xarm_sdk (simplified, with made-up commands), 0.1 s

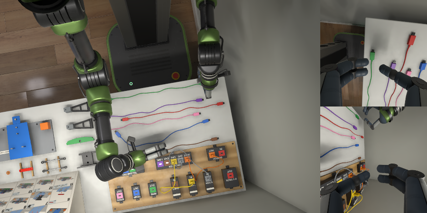R 525 -7 155, -15 96 -25, -9 24 97, 14, tips 0 -16 129, 12 15 131, -12 15 130. L 297 193 48, -1 -1 -100, 100 0 -1, 21, tips 0 20 130, 12 -18 130, -12 -18 131. Base. Camera 461 -22 1401, -7 2 -100, 17 98 0
right.set_servo_cartesian([524.6, -6.7, 155.0, 104.7, 3.0, -170.3])
right.set_gripper_position(94)
right.move_thumb(0.0, -16.1, 129.4)
right.move_index(11.5, 15.0, 130.7)
right.move_middle(-11.5, 15.1, 130.2)
left.set_servo_cartesian([296.9, 193.5, 48.1, -179.7, 0.8, 90.2])
left.set_gripper_position(140)
left.move_thumb(0.0, 19.8, 129.5)
left.move_index(11.5, -18.0, 130.4)
left.move_middle(-11.5, -18.3, 130.6)
base.move(0.0, 0.0, 0.0)

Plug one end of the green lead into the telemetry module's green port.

right.set_servo_cartesian([525.0, -6.8, 154.7, 104.7, 3.0, -170.3])
right.set_gripper_position(96)
right.move_thumb(0.0, -16.3, 129.5)
right.move_index(11.5, 15.2, 130.3)
right.move_middle(-11.5, 15.3, 130.3)
left.set_servo_cartesian([292.0, 194.8, 37.5, -179.9, 0.2, 89.9])
left.move_thumb(0.0, 19.2, 129.4)
left.move_index(11.5, -18.3, 130.5)
left.move_middle(-11.5, -18.0, 130.5)
